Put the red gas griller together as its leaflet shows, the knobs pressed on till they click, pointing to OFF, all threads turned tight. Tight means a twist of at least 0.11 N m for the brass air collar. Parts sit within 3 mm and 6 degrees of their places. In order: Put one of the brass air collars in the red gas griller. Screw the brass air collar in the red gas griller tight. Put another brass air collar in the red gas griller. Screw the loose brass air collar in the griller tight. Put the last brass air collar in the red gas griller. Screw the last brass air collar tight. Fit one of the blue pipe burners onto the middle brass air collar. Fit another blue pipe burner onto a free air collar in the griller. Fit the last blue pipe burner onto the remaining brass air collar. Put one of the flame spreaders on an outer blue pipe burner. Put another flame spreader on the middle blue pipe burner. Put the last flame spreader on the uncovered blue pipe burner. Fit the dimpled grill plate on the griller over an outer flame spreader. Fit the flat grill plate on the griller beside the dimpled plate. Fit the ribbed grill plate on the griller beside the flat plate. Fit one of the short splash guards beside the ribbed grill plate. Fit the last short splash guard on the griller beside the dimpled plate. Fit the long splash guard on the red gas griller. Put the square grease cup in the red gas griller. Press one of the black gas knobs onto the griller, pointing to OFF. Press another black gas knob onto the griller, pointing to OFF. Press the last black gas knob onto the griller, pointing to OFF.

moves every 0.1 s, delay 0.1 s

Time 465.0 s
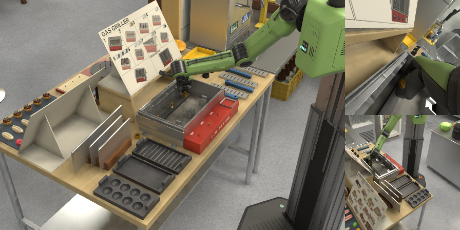C537 R510789676500600501535499594021t515522624i515571626m506543574r490540566e574725656

hold
hold
R499500494499500500500
R499499489
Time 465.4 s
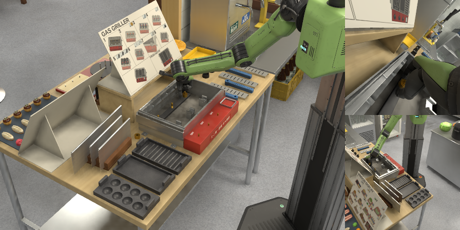C537 R510789676500600500535500594021t515522624i515571626m506543574r490540566e574725656

R504499489
R510500489
R511500487i500492499
R506499483499500501500i500490498
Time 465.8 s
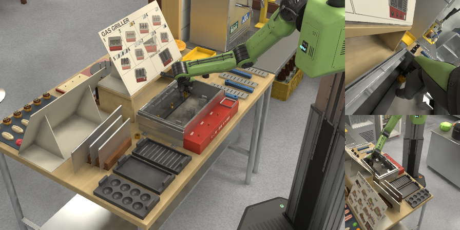C537 R513789672500600500535500594024t515522624i515579626m506543574r490540566e576726655

R497499483498500501500i501488498
R492500484497500501500i502487498
R497500488i502489499
R508500495500500500500i502493499
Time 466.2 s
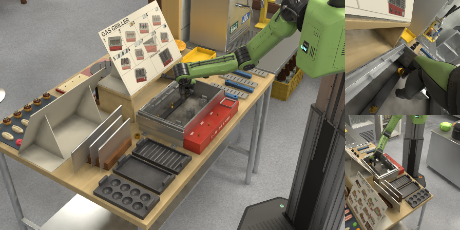C537 R512788666499600497535503593019t515522624i515569624m506543574r490540566e577727653

R514501512503500499500i500503501
R511501527505499498500i499505501
R499501528503496498500i499505501
R487500521500492500500
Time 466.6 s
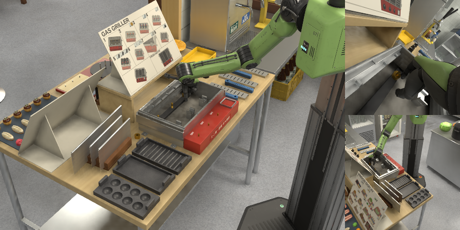C537 R517789672501600502534498594020t515522624i516569625m506543574r490540566e580728656

R487500511499488500500
R495499504499484500500
R501499500499483500500
R502499500500482501500
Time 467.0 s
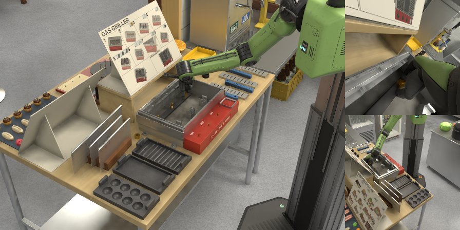C537 R513789676501600501516499599020t515522624i515571625m506543574r490540566e580726659

R500500500500482501500
R499501500500482500500
R499501499500483500500
R500500499501483500500
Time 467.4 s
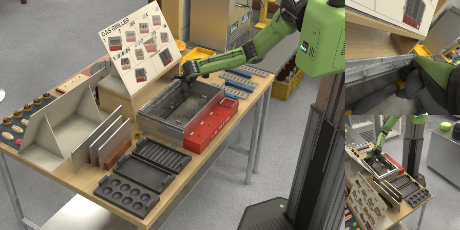C537 R513789677501600501490499599020t515522624i515571625m506543574r490540566e586726664

R500499499501482500500
R500500500501482501500
R499500499501482501500
R499500499501484501500
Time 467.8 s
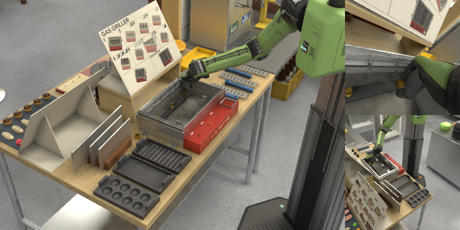C537 R513789676499600503465497594020t515522624i515570625m506543574r490540566e592724669

R498501499501490500500i500502500
R499501499500496500500
hold
Rt500503500i500497500
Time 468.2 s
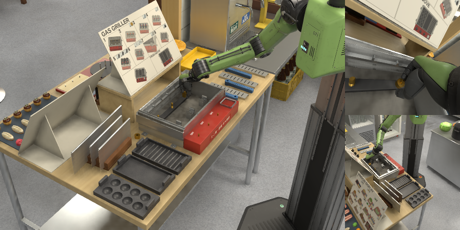C537 R513789676499600504453496588020t515522624i515570625m506543574r490540566e595723672

Rt500504500i500496500
Ri500496500
Rt500503500i500496500
Rt500503500i500496500
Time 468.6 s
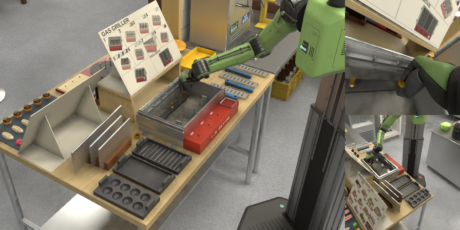C537 R512789676499600504453496588014t515526624i515566625m506543574r490540566e595723672

Ri500496500
Rt500503500i500501500
Rt500504499i501494498r500500499
Rt500513496i502484495m500500497r500500497
Rt502522493i504476491
R500500500500501500500t502523492i504475491m500500497r500500497
R501500500499506500500t501520494i503479493m500500497r500500497
R501500500499512500500t500512497i501487496m500500497
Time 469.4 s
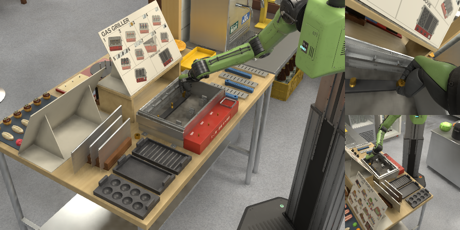C537 R512789676499600504454496589010t516529624i516563625m506544571r490540563e595723672

R501500500499515499500t501510498i502489497m500500497r500500497
R501500500499516499500t502513496i502486495m500500497
R501500500499516500500t503516495i502483494m500500497r500501497
R501500500499515500500t504519494i503481493m500500497r500501497
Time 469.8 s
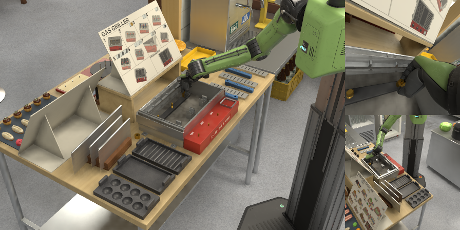C537 R512789676500600502472498596010t514528624i516563625m506544568r490540560e591725668

R502500500499515500500t506521493i504479492m500500497
R501500499500516500500t506523492i504477491r500501498
R501499499500516500500m500501498
R501500499500516500500t507523492r500502499
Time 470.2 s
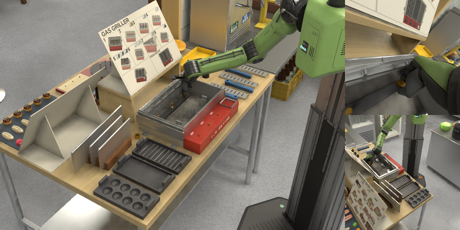C537 R513789676500600501490499600009t513529623i517563625m506544564r490541557e587726664

R501500499500516500500r500501500
R501499499500516500500
R501499499501516499500
R501500499501516499500
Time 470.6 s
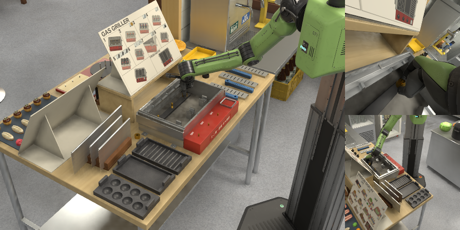C537 R513789677500600501516499599010t512529623i515563625m506545563r490543556e581726660

R501500499501516500500
R501499498501515500500t510523492i504478492
R501499498501510500500
hold
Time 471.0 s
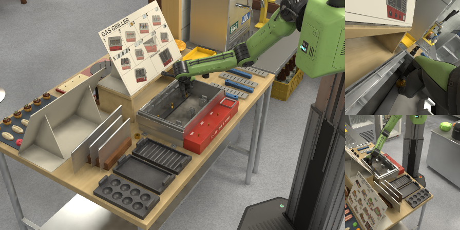C537 R513789676501600502537498593010t511529623i516563625m506545563r490543556e576725656

hold
Rt509517495i501482494
Rt503506499i500494498
Rt500499500i500501500
Rt500498500i500502500
Rt500497500i500503500
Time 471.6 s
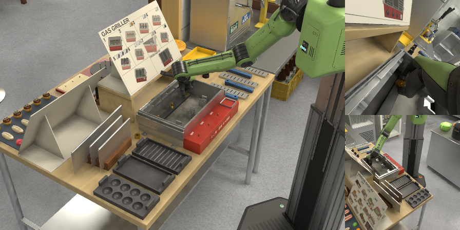C537 R513789676501600502540498592011t511529624i518564625m506545563r490543556e575725656

R499500500t500496500i500503500
Rt502495500i499506500m500499505r500498504
Rt503496501i498504500m500498507r500499505
Ri497502500m500498507r500499505
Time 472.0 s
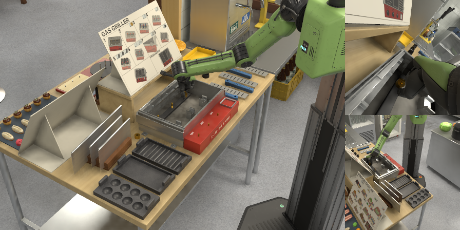C537 R513789676501600502540498592016t511525624i518568626m506545563r490543556e575725656

Rm500500506r500499505
R500500500500499500500i499500500m500501504r500499505
R500500500499493500500t501499500m500500502r500499504
R501500500499486500500m500500502
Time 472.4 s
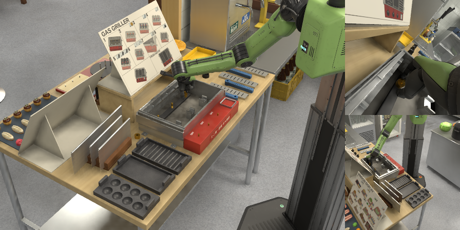C537 R513789676501600502540498592020t514522624i515571626m506543572r490541563e575725656

R501500501499483500500t501499500
R500500501499483500500m500501501
R500500500499483500500
R500500499500482500500
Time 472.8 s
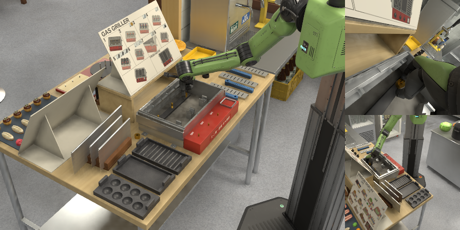C537 R513789677500600501519499598021t515521624i515571626m506543574r490540566e580726660

R500500500500482500500
R500500500500482500500
R500500499500483500500
R499500499501483500500
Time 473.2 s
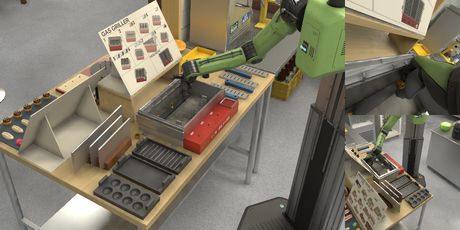C537 R513789677500600501492499600021t515521624i515571626m506544574r490540566e587726664

R499500500501483500500
R500500500501482501500
R499500499501482501500i500501500
R498500499501484500500
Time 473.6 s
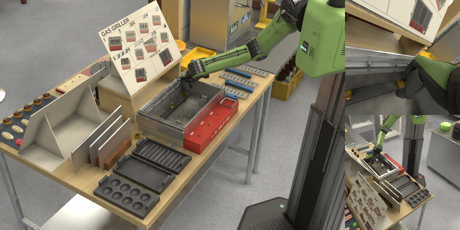C537 R513789677500600503468497595021t515521624i515571625m506544574r490540566e592724669

R498501499501490500500
R499501499i500502500
hold
Rt500504500i500496500
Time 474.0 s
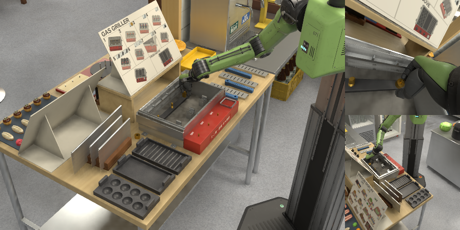C537 R513789677499600504453496588021t515521624i515571625m506544574r490540566e595723672

Rt500505500
Rt500505500i500495500
Rt500505500i500495500
Rt499504500i500495500
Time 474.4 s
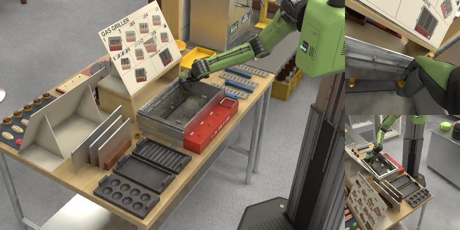C537 R513789676499600504453496588015t515526624i515567625m506544574r490540566e595723672

Rt499500500i501495500
Rt500508498i501491497m500500499r500500499
Rt502518494i503482493m500500497r500500497
R500500500500501500500t502526491i504475490
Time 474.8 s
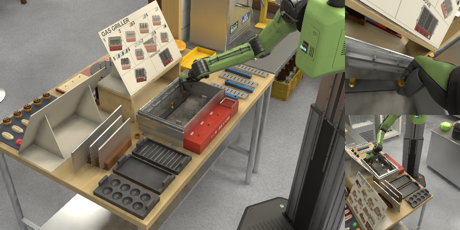C537 R513789676499600504453496588011t515528624i515564625m507544574r490540565e595723672

R500500500499506500500m500500497r500500497
R500500500499512500500t502525491m500500497r500500497
R500499500499515500500t503525491m500500497
R501499500499515500500m500500497r500500497
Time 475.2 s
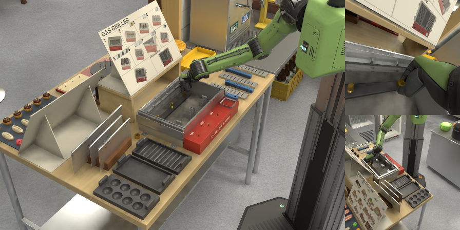C537 R512789676499600503464497593009t514529624i515563625m507544570r490540561e593724670

R501500500499515500500
R501500500499515499500t507525491m500500497r500501497
R502499500499516499500
R502499500500516500500t509525491m500500497r500501498
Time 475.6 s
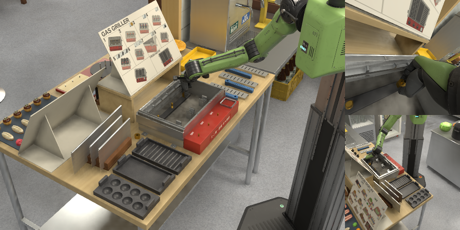C537 R512789676500600501485499599009t510529624i515563625m507544566r490541558e589725666

R502499499500516500500
R502500499500516500500t511525491m500501498r500501499
R501499499500516500500
R499499499500516500500
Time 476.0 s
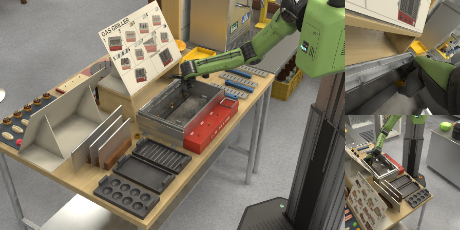C537 R513789677500600501508499600009t512530624i515563625m507545564r490542556e584726662

R497499499500516500500
R497499499500514500500
R498499499500509501500t512524491i504477491m500500499r500501499
R497499499500504501500
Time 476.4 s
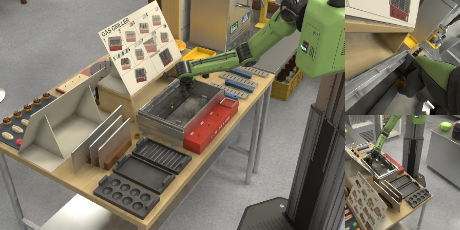C537 R514789676501600501528498596008t511531623i515562625m507545563r490542556e579726658

hold
hold
Rt508517495i503483494
Rt503506499i501494499
Rt500499500i500501500
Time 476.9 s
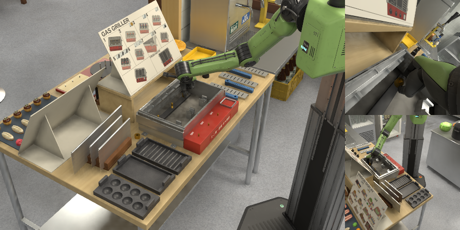C537 R514789676501600501530498595007t512531623i515562625m507545563r490543555e578726658

Rt500498500i500502500
Rt501497500i500502500
Rt501496500i500502500
Rt502494500i500505499m500499505r500498504
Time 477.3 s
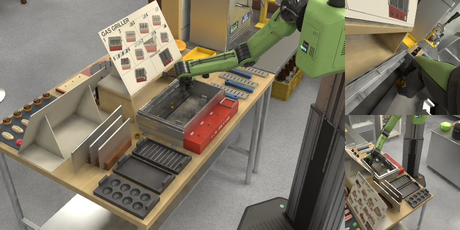C537 R513789676501600501530498595012t511529623i515566626m507545563r490543555e578726657

Rt503495500i501506499m500498507r500497506
Ri500504500m499499508r500498508
Rt502498501m499500506
R501498500t501499501m500500504r500500504
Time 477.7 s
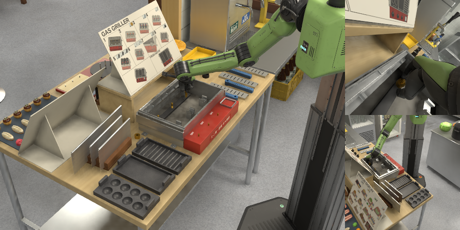C537 R513789676500600501530499595020t514523624i515572625m507543569r490540561e578726657

R501488500502500500500
R500476501503500499500t500496500i500504500m500500502r500500502
R499466502504499498500
R497462504504498498500i500503500
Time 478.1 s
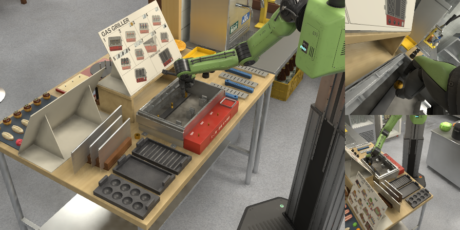C537 R513784676501600503530497595022t515521624i515573625m507543573r490540565e578725659

R495466512504495498500
R492474520504492497500
R491484524504489497500
R491491524503488498500
